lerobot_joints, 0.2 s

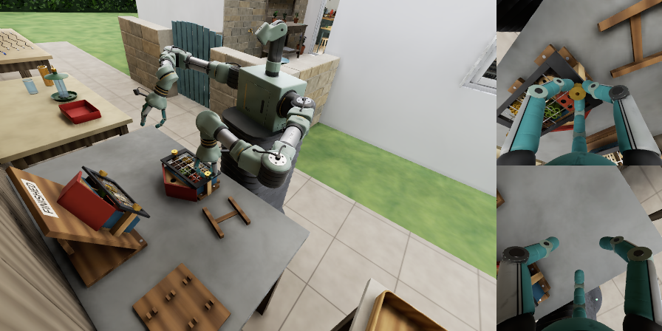R joints 102 62 -99 127 -142 98 1, 496 -308 174, 46 -10 -88, -73 -61 -32, 70, tips 0 -43 147, 37 22 147, -37 22 147. L joints 82 32 -80 117 -135 122 133, 425 110 118, 0 0 -100, 0 100 0, 19, tips 0 14 146, 15 -9 146, -19 -10 146. Torso joints 351. Base. Camera 797 693 738, -56 -54 -63, -76 64 11
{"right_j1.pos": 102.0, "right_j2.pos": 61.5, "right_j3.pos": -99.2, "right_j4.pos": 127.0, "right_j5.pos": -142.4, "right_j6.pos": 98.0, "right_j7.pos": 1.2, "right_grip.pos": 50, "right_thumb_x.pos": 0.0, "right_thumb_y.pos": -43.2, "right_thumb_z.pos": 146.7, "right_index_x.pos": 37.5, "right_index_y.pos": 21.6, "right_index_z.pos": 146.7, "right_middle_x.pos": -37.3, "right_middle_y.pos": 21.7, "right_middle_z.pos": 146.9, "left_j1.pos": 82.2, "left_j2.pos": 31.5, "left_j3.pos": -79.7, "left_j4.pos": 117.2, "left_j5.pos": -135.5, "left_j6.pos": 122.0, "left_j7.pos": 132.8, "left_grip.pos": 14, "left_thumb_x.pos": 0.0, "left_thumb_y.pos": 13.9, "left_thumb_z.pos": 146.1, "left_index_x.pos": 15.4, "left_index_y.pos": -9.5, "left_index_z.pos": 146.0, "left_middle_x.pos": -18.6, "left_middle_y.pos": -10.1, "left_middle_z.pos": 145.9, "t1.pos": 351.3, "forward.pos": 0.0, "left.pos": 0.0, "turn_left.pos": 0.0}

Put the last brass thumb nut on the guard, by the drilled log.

{"right_j1.pos": 102.0, "right_j2.pos": 61.5, "right_j3.pos": -99.2, "right_j4.pos": 127.0, "right_j5.pos": -142.4, "right_j6.pos": 98.0, "right_j7.pos": 1.2, "right_grip.pos": 50, "right_thumb_x.pos": 0.0, "right_thumb_y.pos": -43.4, "right_thumb_z.pos": 146.7, "right_index_x.pos": 38.1, "right_index_y.pos": 22.0, "right_index_z.pos": 146.5, "right_middle_x.pos": -37.4, "right_middle_y.pos": 21.8, "right_middle_z.pos": 146.9, "left_j1.pos": 81.6, "left_j2.pos": 31.6, "left_j3.pos": -80.0, "left_j4.pos": 117.1, "left_j5.pos": -136.1, "left_j6.pos": 121.4, "left_j7.pos": 132.9, "left_grip.pos": 3, "left_thumb_x.pos": 0.0, "left_thumb_y.pos": 2.6, "left_thumb_z.pos": 140.1, "left_index_x.pos": 0.0, "left_index_y.pos": -1.0, "left_index_z.pos": 138.0, "left_middle_x.pos": -2.0, "left_middle_y.pos": -1.6, "left_middle_z.pos": 137.9, "t1.pos": 351.4, "forward.pos": 0.1, "left.pos": 0.0, "turn_left.pos": 0.0}
